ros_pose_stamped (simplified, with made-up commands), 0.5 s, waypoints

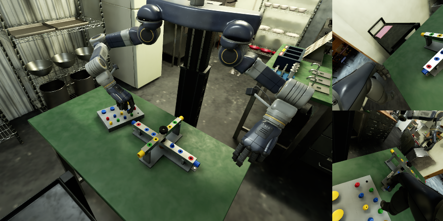R 355 -175 948, 0 0 -100, -14 99 0, 34, tips 15 22 124, 23 71 125, 6 71 125, -10 40 66, -22 39 60. L 442 377 1059, 0 -1 -100, -94 35 -1, 37, tips 15 -21 125, 23 -72 125, 6 -73 125, -10 -40 66, -21 -39 60. Base. Camera 881 301 1527, -69 -33 -64, -48 88 6
right_pose: {position: {x: 0.3546, y: -0.1753, z: 0.9477}, orientation: {x: -0.072, y: 0.997, z: 0.001, w: 0.002}}
right_gripper: {position: 0.0337}
right_thumb: {thumb_x: 0.0148, thumb_y: 0.0224, thumb_z: 0.1241}
right_index: {index_x: 0.0234, index_y: 0.0713, index_z: 0.1255}
right_middle: {middle_x: 0.0061, middle_y: 0.0709, middle_z: 0.1254}
right_ring: {ring_x: -0.0099, ring_y: 0.0405, ring_z: 0.0660}
right_little: {little_x: -0.0216, little_y: 0.0388, little_z: 0.0597}
left_pose: {position: {x: 0.4416, y: 0.3765, z: 1.0591}, orientation: {x: 0.571, y: -0.821, z: 0.004, w: 0.000}}
left_gripper: {position: 0.0368}
left_thumb: {thumb_x: 0.0148, thumb_y: -0.0209, thumb_z: 0.1245}
left_index: {index_x: 0.0234, index_y: -0.0724, index_z: 0.1249}
left_middle: {middle_x: 0.0058, middle_y: -0.0729, middle_z: 0.1251}
left_ring: {ring_x: -0.0099, ring_y: -0.0401, ring_z: 0.0657}
left_little: {little_x: -0.0215, little_y: -0.0387, little_z: 0.0595}
base: {forward: 0.0000, left: 0.0000, turn_left: 0.000}

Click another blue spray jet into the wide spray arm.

right_pose: {position: {x: 0.3518, y: -0.1875, z: 0.9303}, orientation: {x: -0.047, y: 0.999, z: 0.000, w: 0.002}}
right_gripper: {position: 0.0338}
right_thumb: {thumb_x: 0.0149, thumb_y: 0.0220, thumb_z: 0.1241}
right_index: {index_x: 0.0234, index_y: 0.0714, index_z: 0.1254}
right_middle: {middle_x: 0.0061, middle_y: 0.0709, middle_z: 0.1253}
right_ring: {ring_x: -0.0099, ring_y: 0.0406, ring_z: 0.0658}
right_little: {little_x: -0.0214, little_y: 0.0387, little_z: 0.0597}
left_pose: {position: {x: 0.4418, y: 0.3767, z: 1.0588}, orientation: {x: 0.571, y: -0.821, z: 0.004, w: 0.000}}
left_thumb: {thumb_x: 0.0148, thumb_y: -0.0203, thumb_z: 0.1245}
left_middle: {middle_x: 0.0057, middle_y: -0.0730, middle_z: 0.1251}
left_ring: {ring_x: -0.0099, ring_y: -0.0400, ring_z: 0.0654}
left_little: {little_x: -0.0212, little_y: -0.0387, little_z: 0.0595}
base: {forward: -0.0001, left: 0.0000, turn_left: 0.000}
